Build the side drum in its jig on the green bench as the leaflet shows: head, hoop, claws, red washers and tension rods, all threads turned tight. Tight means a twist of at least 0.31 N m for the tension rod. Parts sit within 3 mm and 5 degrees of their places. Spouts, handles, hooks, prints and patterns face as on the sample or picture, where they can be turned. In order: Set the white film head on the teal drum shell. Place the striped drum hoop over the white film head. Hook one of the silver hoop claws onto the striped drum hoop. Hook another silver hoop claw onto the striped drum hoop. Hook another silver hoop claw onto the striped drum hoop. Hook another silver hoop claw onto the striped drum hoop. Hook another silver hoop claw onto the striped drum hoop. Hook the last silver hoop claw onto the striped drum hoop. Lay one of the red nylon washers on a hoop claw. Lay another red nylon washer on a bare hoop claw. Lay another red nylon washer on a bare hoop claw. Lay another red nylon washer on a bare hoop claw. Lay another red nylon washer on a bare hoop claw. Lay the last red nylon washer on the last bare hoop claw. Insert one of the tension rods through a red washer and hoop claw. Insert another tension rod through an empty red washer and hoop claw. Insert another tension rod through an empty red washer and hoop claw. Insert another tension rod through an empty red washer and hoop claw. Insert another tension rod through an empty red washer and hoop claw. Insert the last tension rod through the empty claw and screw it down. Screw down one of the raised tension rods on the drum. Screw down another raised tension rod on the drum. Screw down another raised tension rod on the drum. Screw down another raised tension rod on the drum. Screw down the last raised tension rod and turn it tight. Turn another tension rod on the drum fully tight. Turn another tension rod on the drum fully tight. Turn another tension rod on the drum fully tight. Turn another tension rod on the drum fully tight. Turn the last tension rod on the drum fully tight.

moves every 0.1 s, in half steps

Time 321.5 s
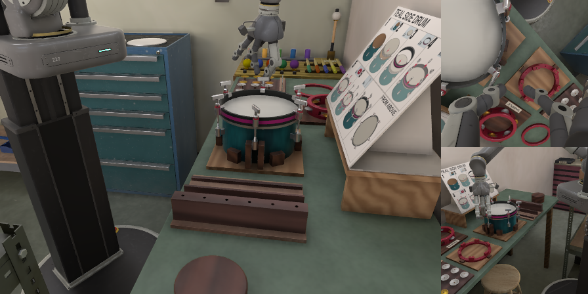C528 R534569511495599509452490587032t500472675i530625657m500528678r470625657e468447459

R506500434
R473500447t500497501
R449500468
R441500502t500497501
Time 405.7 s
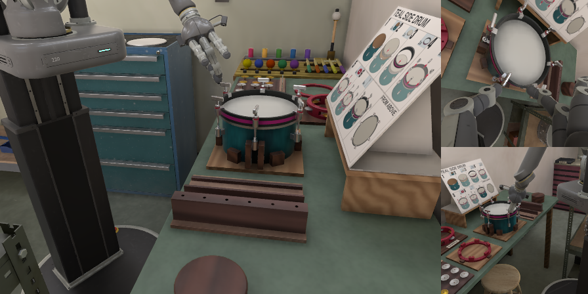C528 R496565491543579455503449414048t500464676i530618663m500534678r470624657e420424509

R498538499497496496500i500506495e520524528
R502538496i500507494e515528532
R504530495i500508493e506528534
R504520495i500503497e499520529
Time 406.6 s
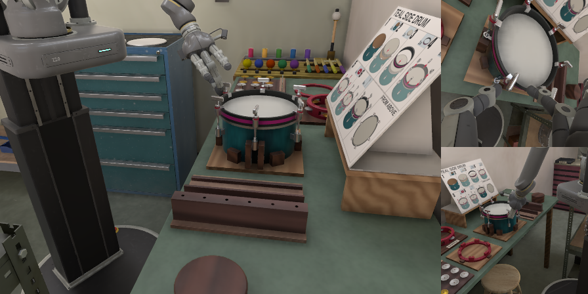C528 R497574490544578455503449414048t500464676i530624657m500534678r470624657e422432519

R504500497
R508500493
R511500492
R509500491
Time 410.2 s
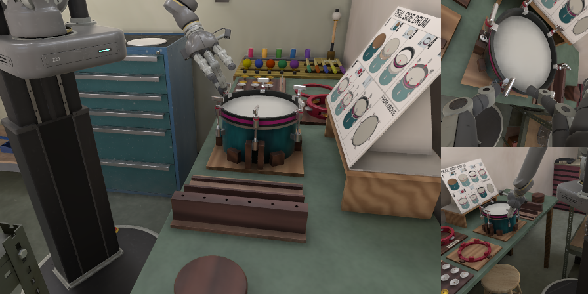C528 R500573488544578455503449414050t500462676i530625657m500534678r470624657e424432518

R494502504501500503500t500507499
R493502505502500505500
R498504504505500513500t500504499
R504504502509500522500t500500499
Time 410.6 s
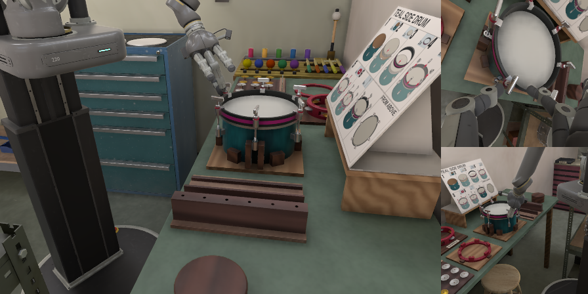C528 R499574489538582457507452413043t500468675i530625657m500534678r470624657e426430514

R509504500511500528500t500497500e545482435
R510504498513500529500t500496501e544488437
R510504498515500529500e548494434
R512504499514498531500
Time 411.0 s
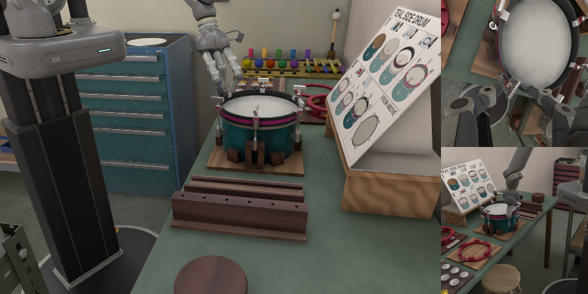C528 R500575489519592465517462409047t500465676i530625657m500534678r470624657e436427501

R512506499514498531500
R512506499514500531500t500499500
R509506500514500531500
R509508500514498531500
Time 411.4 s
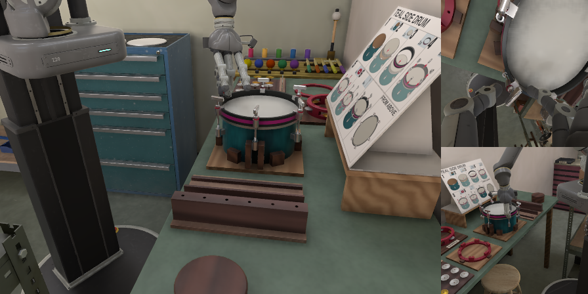C528 R502577489497597475525476406047t500464676i530625657m500534678r470624657e447430488

R510508498515498529500
R507508499514500527500
R504506500510500520500
R504504500505500512500
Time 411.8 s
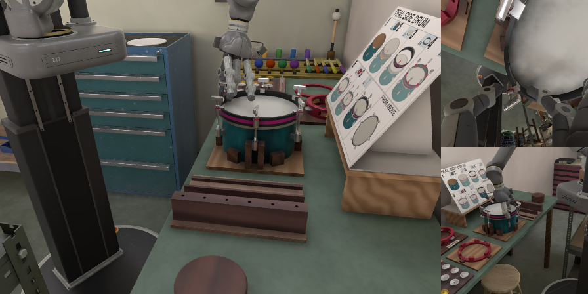C528 R503578489479596483529489405048t500464676i530625657m500534678r470624657e457436480

R502502501502500505500
R500500500
hold
hold
hold
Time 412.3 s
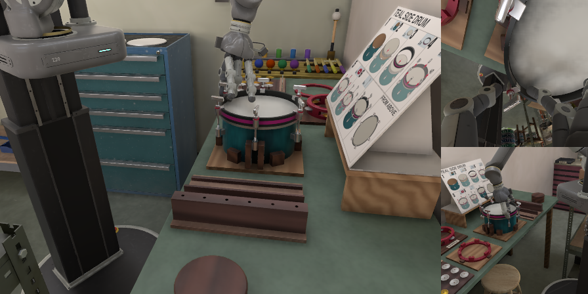C528 R503578489478596483529490405048t500464676i530625657m500534678r470624657e458437480

hold
Rt500505500m500495500
hold
Rt500505500m500495500
Rt500505500m500495500
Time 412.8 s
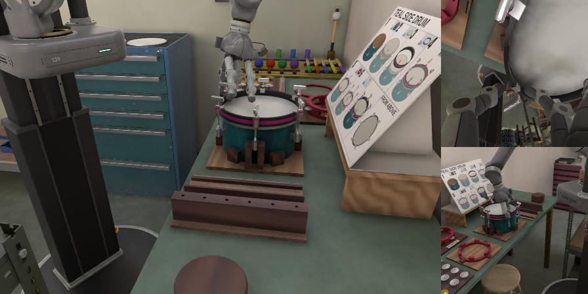C528 R503578489478596483529490405038t500468676i530625657m500529678r470624657e458437480

Rt500505500m500495500
Rt500505500m500495500
Rt500505500m500495500
Rt500505500m500495500
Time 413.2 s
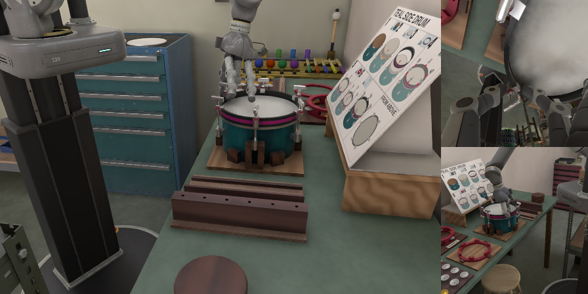C528 R503578489478596483529490405027t500473676i530625657m500524678r470624657e458437480

Rt500500499m500495500
Rt500503499m500495498
Rt500512496i500495504m500482493r500495504
Rt500523491i500493506m500468484r500493506
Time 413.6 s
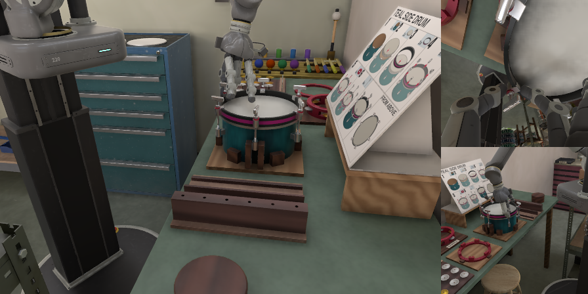C528 R503578489478596483529490405024t500474676i530624658m500521678r470623658e458437480

Rt500530487i500492506m500460478r500492506
Ri500492506r500492506
Ri500492506m500460479r500492506
Ri500492505r500492505
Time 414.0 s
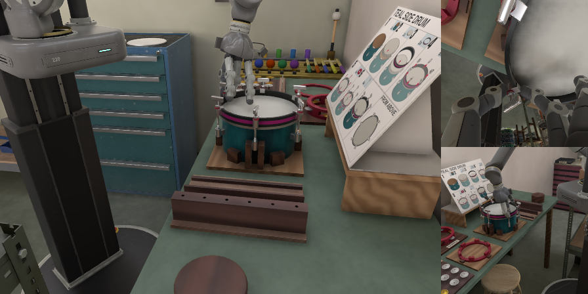C528 R503579490478596483529490405020t500476675i530614665m500520677r470614665e458437480

Ri500492505r500492505
Ri500492505r500492505
Ri500492505r500492505
Ri500492505r500492504
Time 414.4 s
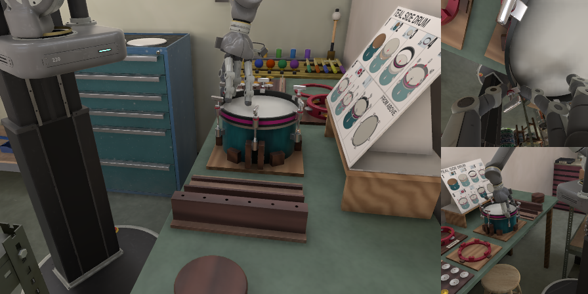C528 R503579490478596483529490405020t500476675i530604672m500520677r470604672e458437480

Ri500492504m500461479r500492504
Ri500494503r500493503
hold
hold
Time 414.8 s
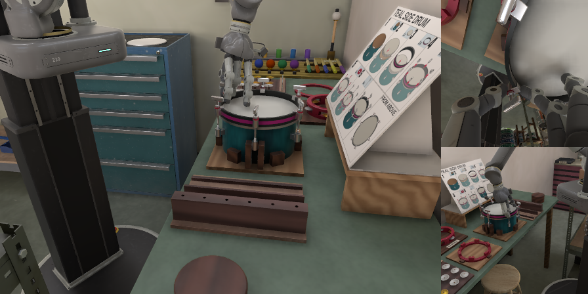C528 R503579490478596483529490405020t500476675i530596676m500520677r470595675e458437480

Rt500515495m500479492r500501500
Rt500501500i500501499m500499500r500502499
Rt500498500m500501500
Rt500498500m500502500
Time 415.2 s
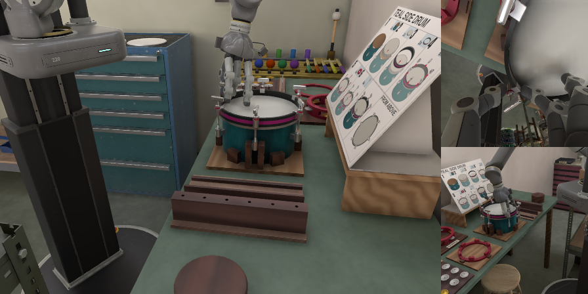C528 R503578489478596483529490405025t500473676i530596675m500522678r470596675e458437480

Rt500497499i500501500m500503499
Rt500493500i500508496m500509500r500508496
Rt500488499i500517490m500514500r500518490
Rt500492500i500519488m500510501r500517490
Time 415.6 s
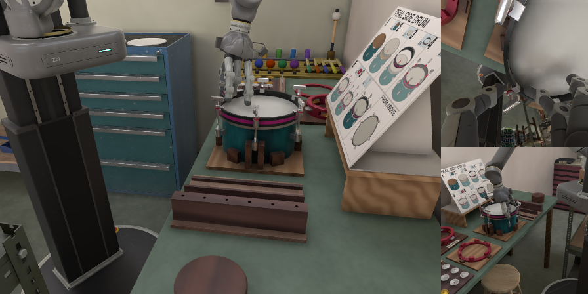C528 R503578489478596483529490405039t500467676i530604671m500529677r470604671e458437480

Rt500496500i500518488r500514491
Ri500511492r500511492
Ri500507494r500509493
Rr500506495
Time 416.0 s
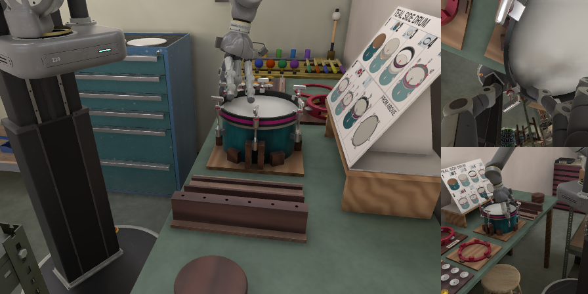C528 R503578489478596483529490405048t500463676i530620661m500535678r470622659e458437480

Ri500505496
Ri500503497r500502498
Ri500505496
R500498500i500502498
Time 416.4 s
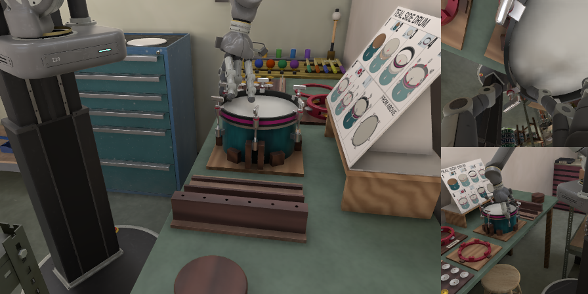C528 R503578489478596483529490405048t500463676i530624658m500535678r470624657e458437480

R500496500
R498492499
R498488499
R500482500
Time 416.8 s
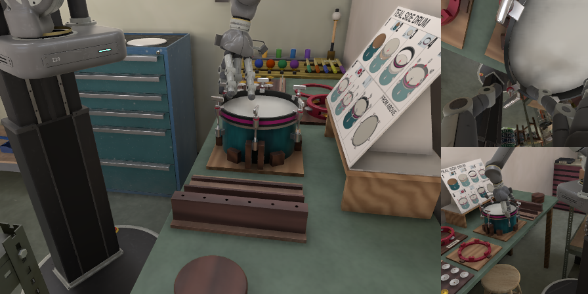C528 R503576489478596483529490405048t500463676i530625657m500535678r470624657e457436480

R500474500
R500464500
R498458499
R494454499
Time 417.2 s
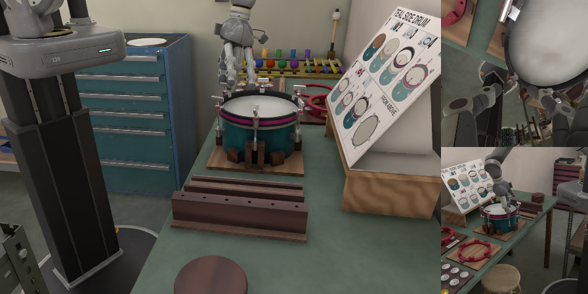C528 R503569489479596483529490405048t500463676i530625657m500535678r470624657e453432479

R486456497
R479460497
R470464497
R464468496
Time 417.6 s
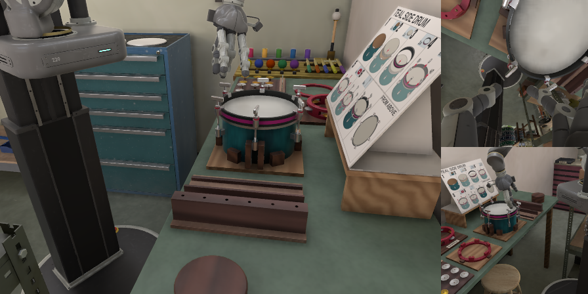C528 R499560489479596483529490405048t500463676i530625657m500535678r470624657e446426477

R461470494
R459470493
R462472495
R466476497
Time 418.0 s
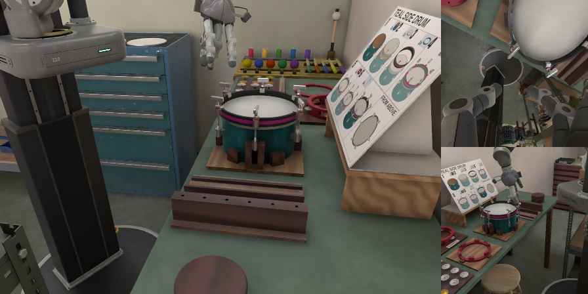C528 R489553487479596483529490405048t500463676i530625657m500535678r470624657e436420475

R475482497
R486490497
R494494499
hold
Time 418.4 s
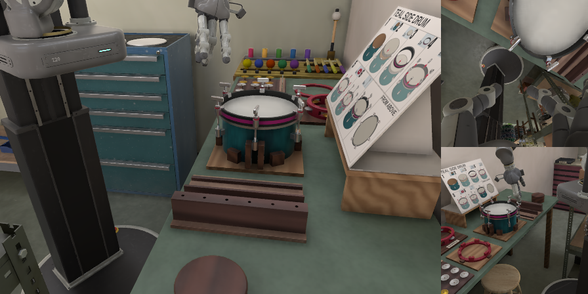C528 R486551487478596483529490405048t500463676i530625657m500535678r470624657e432418474

hold
hold
hold
hold
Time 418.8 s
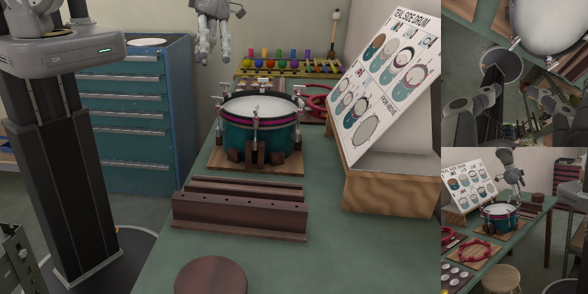C528 R486551487478596483529490405048t500463676i530625657m500535678r470624657e433418474

R498500499
hold
hold
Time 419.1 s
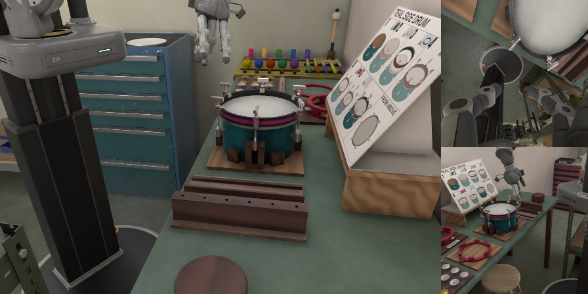C528 R486551487478596483529490405048t500463676i530625657m500535678r470624657e432418474

R500500500
done
